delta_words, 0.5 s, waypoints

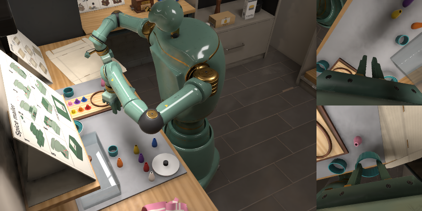R -272 995 1405, 19 98 9, -40 0 92, 41. L -192 944 1020, 1 100 0, -55 0 -84, 15. Base. Camera 1084, 0 67 74, 100 0 0

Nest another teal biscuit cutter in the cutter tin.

R left 23 up 12 near 70 cw 22 open 2 L right 0 B500500500
